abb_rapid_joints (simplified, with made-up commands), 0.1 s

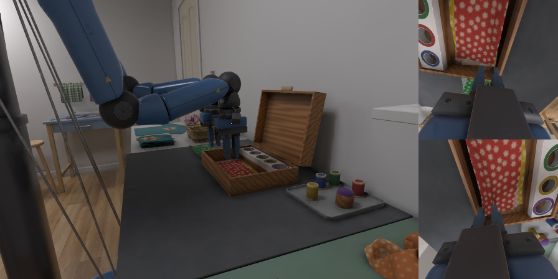R joints 0 10 95 0 -104 -80, 500 -218 100, 2 -1 -100, 98 -18 2, 18. L joints -31 27 70 0 -96 -69, 529 -51 100, 2 -1 -100, -98 17 -2, 18. Torso joints 783. Base. Camera 107 -834 332, 44 87 -24, 89 -46 -4
T_ROB_R: MoveAbsJ [0.1,9.9,95.3,-0.4,-103.9,-80.0], v10, fine, tool0;
T_ROB_R: g_MoveTo 17.9;
T_ROB_L: MoveAbsJ [-30.8,27.1,69.8,-0.2,-95.9,-69.2], v10, fine, tool0;
T_ROB_L: g_MoveTo 17.8;
Set_torso [783.3];
Set_base [0.0,0.0,0.0];

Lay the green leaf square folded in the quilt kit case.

T_ROB_R: MoveAbsJ [-0.6,10.1,95.0,-0.4,-103.9,-79.3], v30, fine, tool0;
T_ROB_L: MoveAbsJ [-30.2,26.7,70.5,-0.3,-95.9,-69.8], v30, fine, tool0;
